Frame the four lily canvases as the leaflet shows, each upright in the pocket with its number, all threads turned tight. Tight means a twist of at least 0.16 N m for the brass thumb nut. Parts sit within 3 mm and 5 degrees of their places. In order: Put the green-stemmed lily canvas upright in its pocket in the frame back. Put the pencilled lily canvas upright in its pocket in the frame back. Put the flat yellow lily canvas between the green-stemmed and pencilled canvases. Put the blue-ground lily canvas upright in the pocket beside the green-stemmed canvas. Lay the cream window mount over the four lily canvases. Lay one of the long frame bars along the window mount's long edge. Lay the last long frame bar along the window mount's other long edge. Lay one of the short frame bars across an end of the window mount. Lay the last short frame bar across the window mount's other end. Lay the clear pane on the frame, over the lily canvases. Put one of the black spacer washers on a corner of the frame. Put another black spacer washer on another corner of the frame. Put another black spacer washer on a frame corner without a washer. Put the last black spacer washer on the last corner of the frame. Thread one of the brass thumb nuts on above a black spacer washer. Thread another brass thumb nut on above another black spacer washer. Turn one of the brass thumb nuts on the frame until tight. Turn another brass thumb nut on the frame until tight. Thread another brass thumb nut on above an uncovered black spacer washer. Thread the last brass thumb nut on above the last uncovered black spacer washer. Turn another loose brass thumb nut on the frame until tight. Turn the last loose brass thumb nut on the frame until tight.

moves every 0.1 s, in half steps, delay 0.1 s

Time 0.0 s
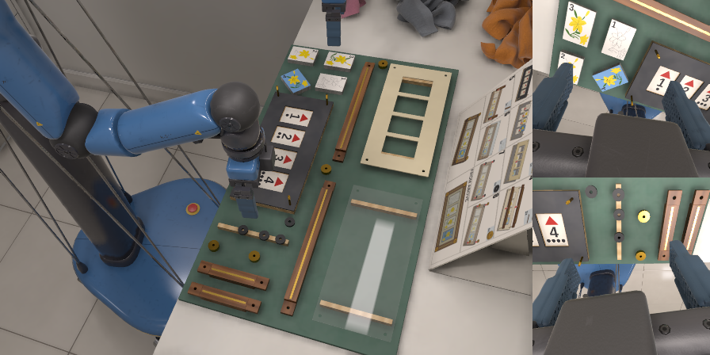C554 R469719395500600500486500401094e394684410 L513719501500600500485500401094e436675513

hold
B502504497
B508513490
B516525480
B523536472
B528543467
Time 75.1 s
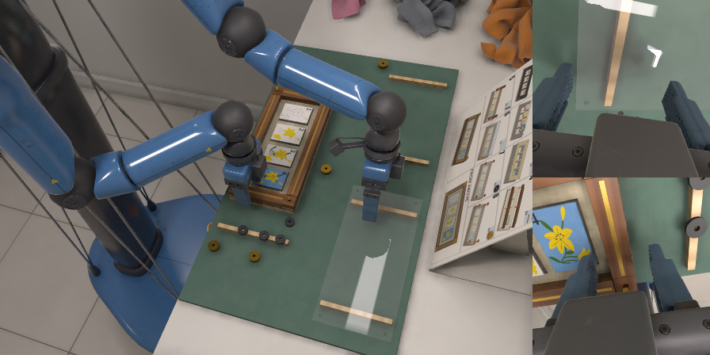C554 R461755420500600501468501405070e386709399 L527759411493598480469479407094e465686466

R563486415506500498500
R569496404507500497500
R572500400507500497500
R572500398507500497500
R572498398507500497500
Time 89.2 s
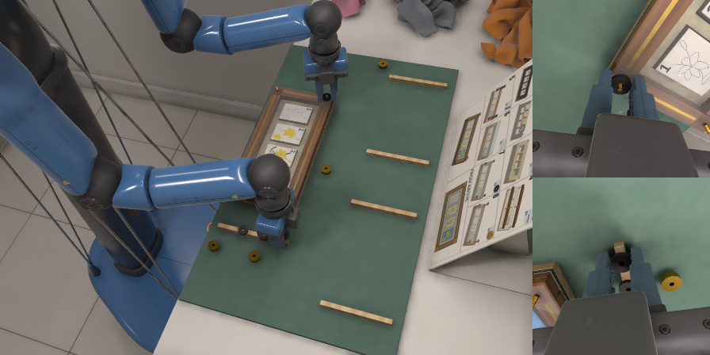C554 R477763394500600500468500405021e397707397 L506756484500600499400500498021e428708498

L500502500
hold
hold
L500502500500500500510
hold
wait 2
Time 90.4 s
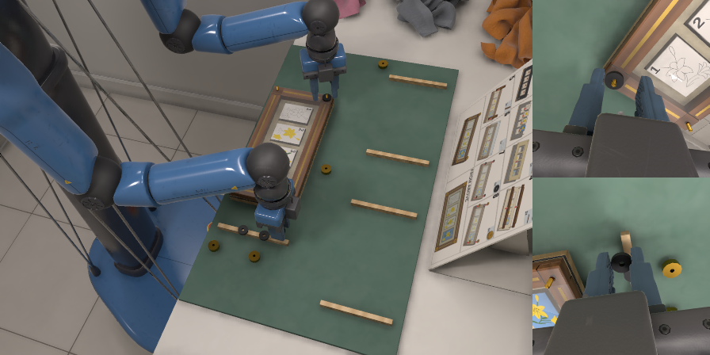C554 R478754398500600500468500405021e399707398 L503750478500600500402500478035e427708497

R527468567 L452494418500420500500
R525486568500500500500 L450500417499418503500
R518494551 L452502422499422503500
R513496532 L461500434498434501500
R506498515 L473500453498454501500
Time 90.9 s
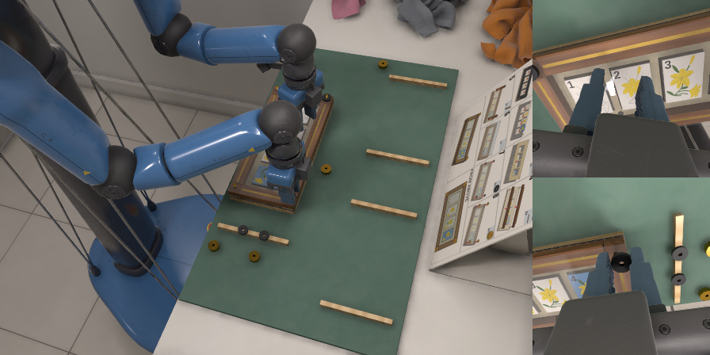C554 R484749413500600500468500405021e406705402 L490749457500600500441500419035e422709496

L482500471498472501500
L492500486500486500500
hold
hold
R493508503
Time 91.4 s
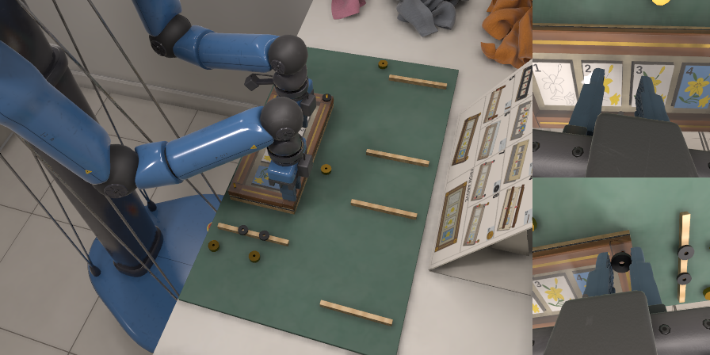C554 R484749414500600500468500405021e407705402 L488749453500600500452500412035e422709495

R487518505
R491518504
R496512501
R500508500
R500510500
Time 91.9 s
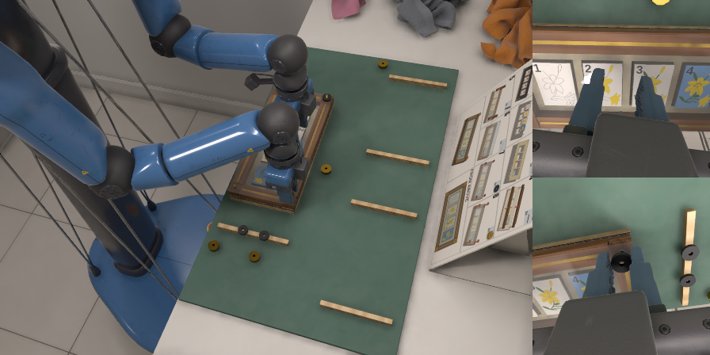C554 R483753414500600500468500405021e404706402 L488749453500600500452500412035e422709495

R500512500
R500514500
R500510500
R500508500
hold
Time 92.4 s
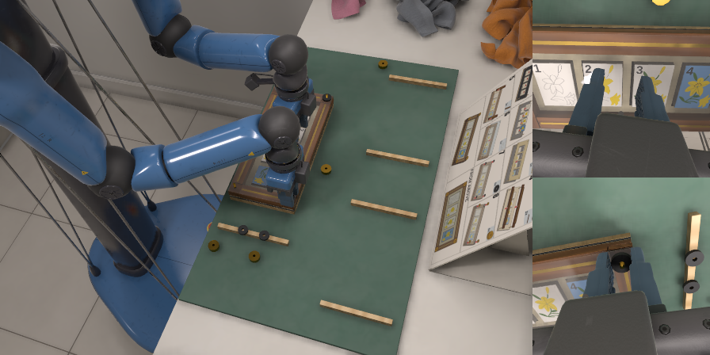C554 R483756414500600500468500405021e404706402 L488749453500600500452500412035e422709495

hold
hold
R500500500500500500510
hold
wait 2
R499488496500500500503
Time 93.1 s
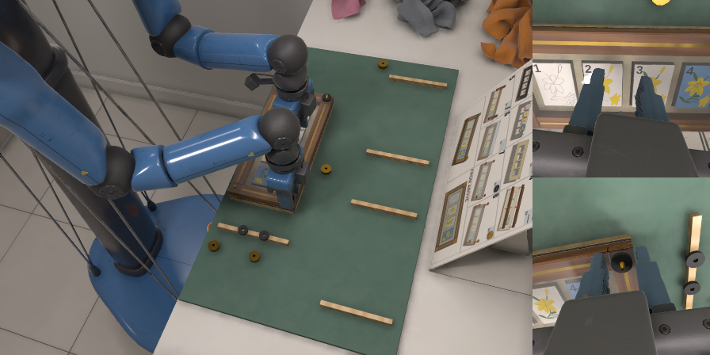C554 R483757414500600500468500405031e404706402 L488750453500600500452500412035e422709495

R496466489
R486460465 L496500489
R472472425 L487502467
R463486396 L477504436
R461494384 L468506407
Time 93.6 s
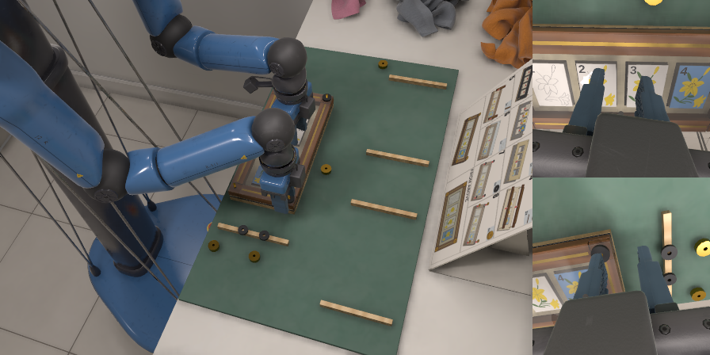C554 R478749402500600500468500405034e399707398 L486750448500600500452500412035e423708493

R459500381 L463506390
R458502379 L460508383498500501500
R460500383 L459508381
R460500389 L459508381
R468500407 L461514386
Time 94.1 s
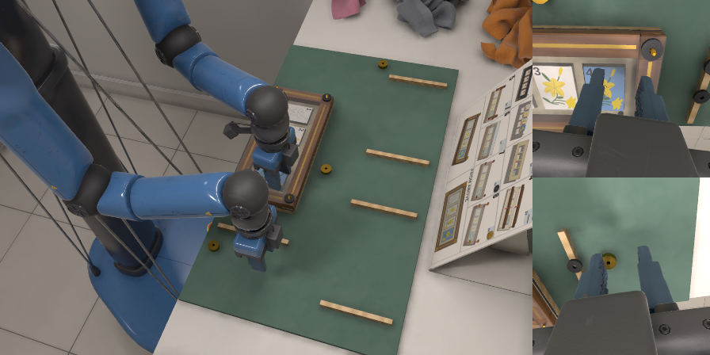C554 R467749370500600501468501405034e393708393 L475752417500600500452501412035e429705479

R478502433 L464522394
R487500462 L473530420
R494500485 L486538460
R499500498 L496532489
L500514500
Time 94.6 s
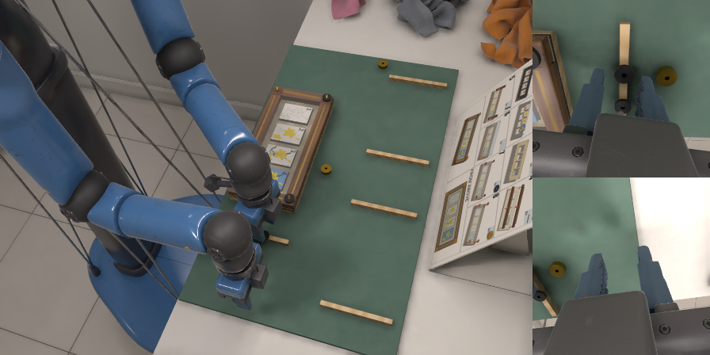C554 R463749357500600500468500405034e393708392 L468760397500600501452501412035e432701468

hold
L500500500
hold
hold
L500504500
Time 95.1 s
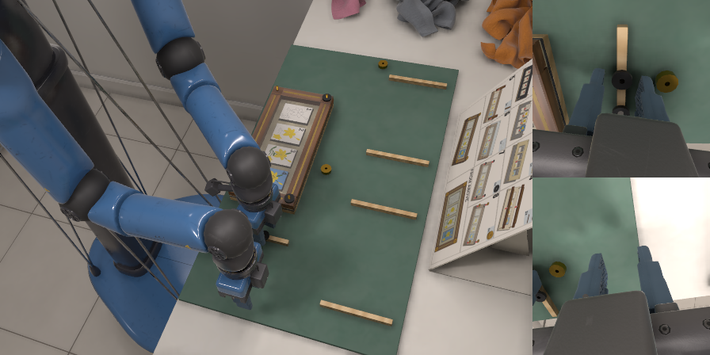C554 R463749357500600500468500405034e393708392 L468761397500600500452500412035e432702468

L499510498
L499510498
L500506500500500500465
L498504501
hold
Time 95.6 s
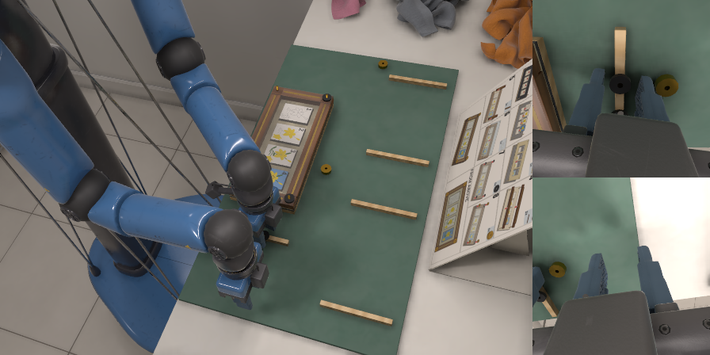C554 R463749357500600500468500405034e393708392 L468763396500600500452500412035e432701467

hold
hold
hold
hold
hold
L501476504
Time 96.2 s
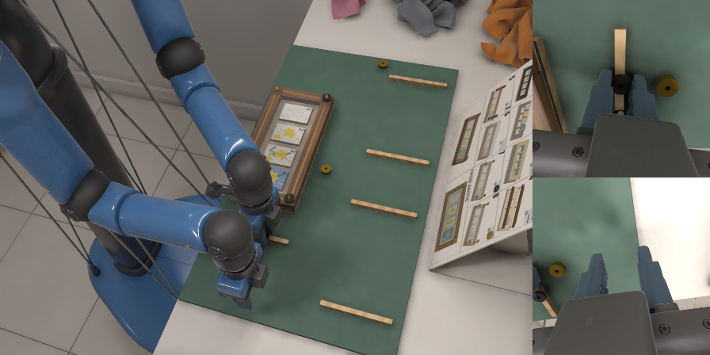C554 R463749357500600500468500405034e393708392 L468763396500600500452500412020e432701468

R500498504 L501454513
R496500523 L504444543
R493504548 L508444579
R490506579 L510464606
R486510605 L512488622
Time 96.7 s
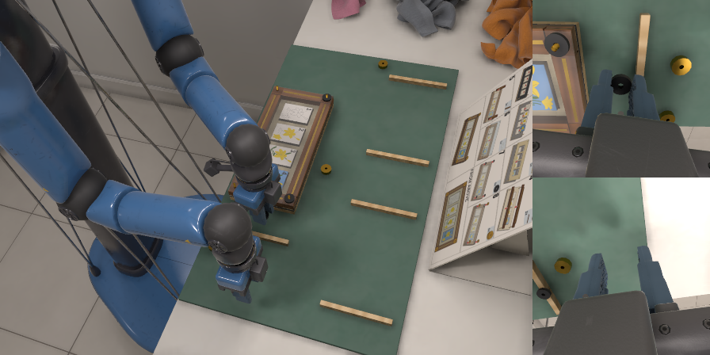C554 R462750365500600500468500405034e388709395 L470751408500600499452499412020e428706479

R484512616 L513498626
R484514616 L513500626
R484522607 L513500624
R487532593 L513500624
R491540559 L513498626
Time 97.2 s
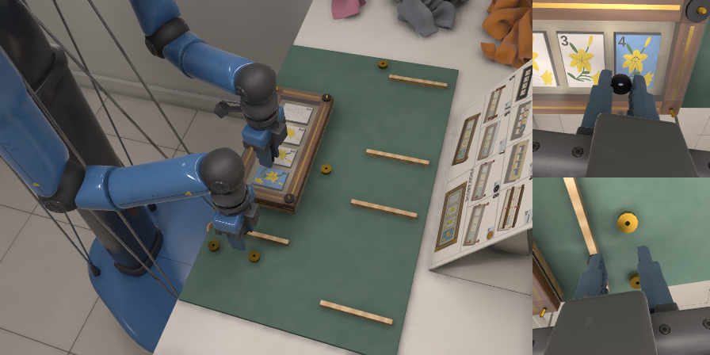C554 R458755395500600499468499405034e379709398 L473750443500600499452499412020e416709499

R497538525 L513498626
R500522506 L513500626
R500506500 L513500624
L513500620
L511500610
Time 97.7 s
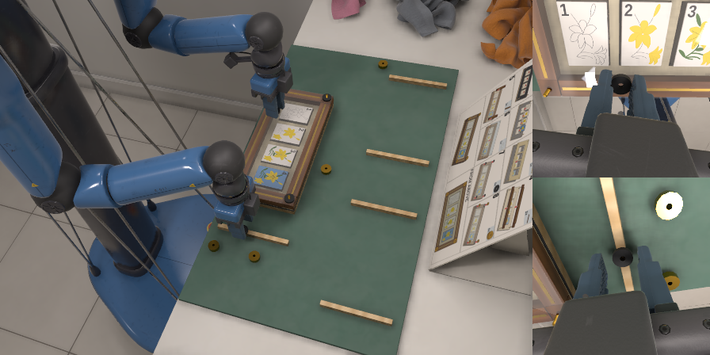C554 R457761401500600500468500405034e378709398 L477749477500600498452498412020e403708504

R500500500 L507500583
L504500554
L505500528
hold
hold
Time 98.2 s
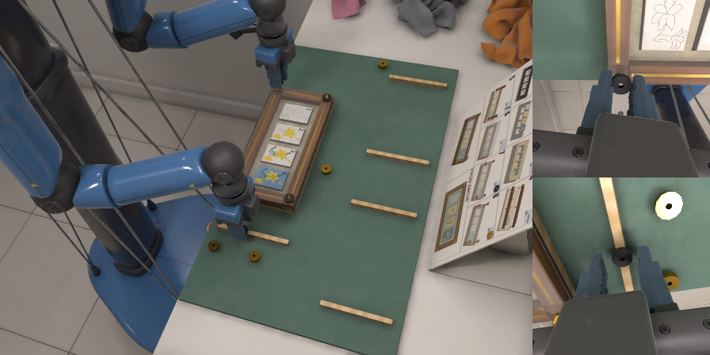C554 R457761401500600500468500405034e377709398 L478749493500600500452500412020e401708501

hold
R500504500 L493510503
R500510500 L487518505
R500510500 L491516504
R500508500500500500466 L496512501
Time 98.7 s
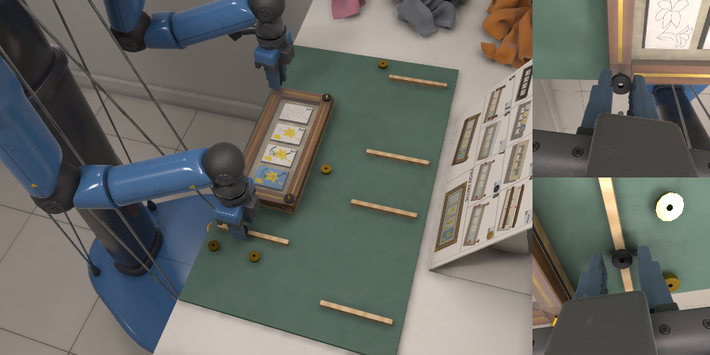C554 R457763401500600500468500405034e377709398 L477752494500600500452500412020e398708502

L498510501
L500510500
L500512500
L500514500
L500512500
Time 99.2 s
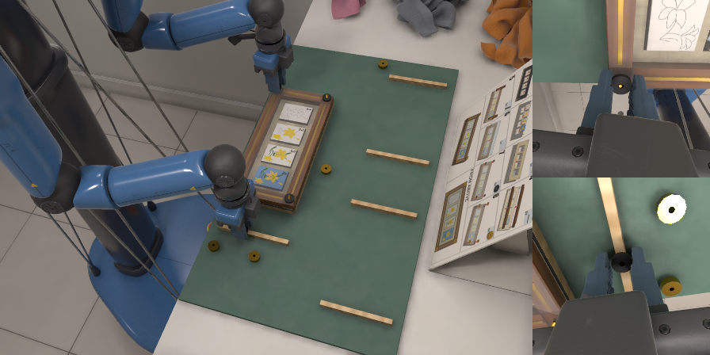C554 R457763401500600500468500405021e377709398 L477756494500600500452500412020e398707502

L500508500
hold
hold
L500502500500500500510
hold
hold
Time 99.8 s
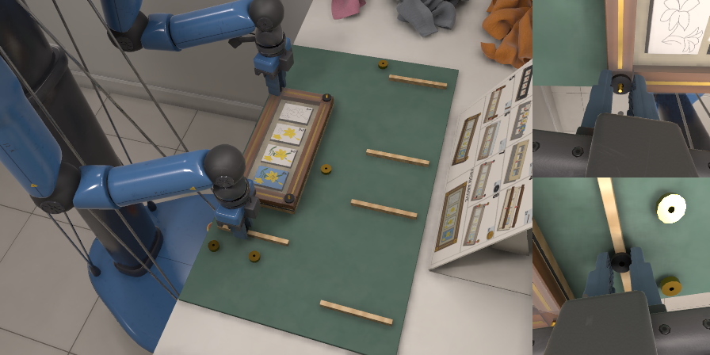C554 R457763401500600500468500405021e377709398 L477757494500600500452500412023e398707502

hold
hold
hold
R498488501 L503488501
R499470503 L508470503500496500500
R497452520 L527468509500478500506
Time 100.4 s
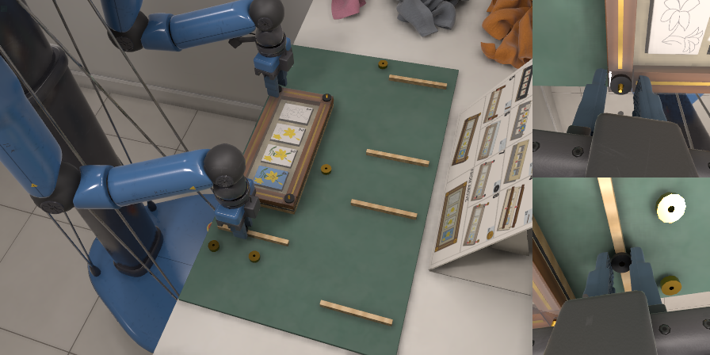C554 R457761401500600500468500405021e377709398 L477755494500600500452500412030e399708501

R495440547 L557482518500450500500
R494446571 L585494529500430500500
R493468587 L604498534500416500500
R496486581 L612500537500410500500
R496496560 L612500537500408500500
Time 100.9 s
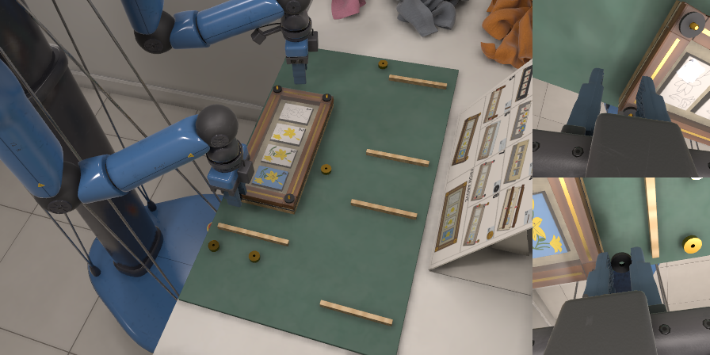C554 R455749419500600499468499405021e381709398 L501752502500600500519500402036e423709500

R496498534 L609498536500408500500
L609498536500408500500
L609498536502408499500
L611498536502410499500
L599512532501420497500
